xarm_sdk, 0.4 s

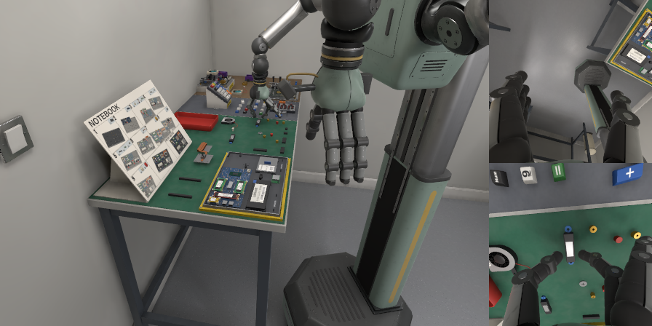R 315 -558 45, -1 0 -100, -94 35 0, 24, tips 0 -21 145, 23 99 132, 0 20 147, -23 102 129. L 397 360 360, 0 1 -100, 1 -100 -1, 126, tips 0 76 145, 23 -74 147, 0 -74 147, -23 -74 147. Base. Camera 615 798 620, -14 -84 -52, -99 17 0
right.set_servo_cartesian([315.4, -558.1, 44.7, 179.7, -0.2, -110.7])
right.set_gripper_position(161)
right.move_thumb(0.0, -21.5, 144.7)
right.move_index(23.0, 99.2, 132.2)
right.move_middle(0.0, 20.0, 146.6)
right.move_ring(-23.0, 102.5, 128.9)
left.set_servo_cartesian([396.5, 360.2, 359.5, -179.7, 0.0, 0.5])
left.set_gripper_position(850)
left.move_thumb(0.0, 75.7, 144.9)
left.move_index(23.0, -74.0, 146.6)
left.move_middle(0.0, -74.0, 146.6)
left.move_ring(-23.0, -74.0, 146.6)
base.move(0.0, 0.0, 0.0)

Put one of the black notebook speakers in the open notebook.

right.set_servo_cartesian([316.8, -556.9, 44.8, 179.8, -0.2, -110.8])
right.set_gripper_position(162)
right.move_thumb(0.0, -21.2, 144.6)
right.move_index(23.0, 102.7, 128.7)
right.move_middle(0.0, 20.2, 146.5)
right.move_ring(-23.0, 102.8, 128.5)
left.set_servo_cartesian([396.4, 359.8, 359.7, -179.7, 0.0, 0.5])
